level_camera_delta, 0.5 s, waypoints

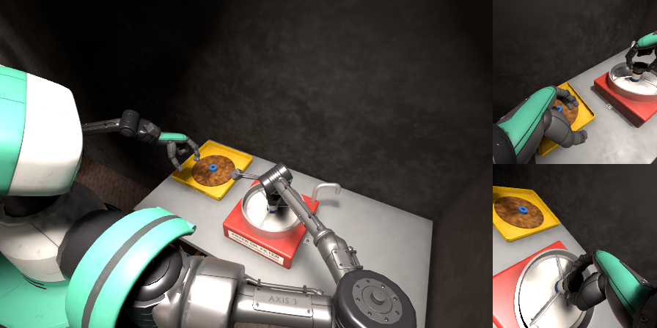R 66 641 523, 0 100 0, 21 0 98, 37, tips 15 22 124, 24 72 125, 7 75 125, -10 43 56, -22 42 51. L -214 598 641, 30 91 -29, -69 0 -72, 51, tips 15 -14 125, 23 -80 126, 7 -80 125, -10 -40 66, -21 -39 60. Base. Camera 804, -2 69 72, 100 2 0

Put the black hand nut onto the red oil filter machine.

R503501505501624500485t504533489i498486497m499482494r500500500l500500500 L500500501500500500501t500500500i500500500m500500500r500500500l500500500 B500500500
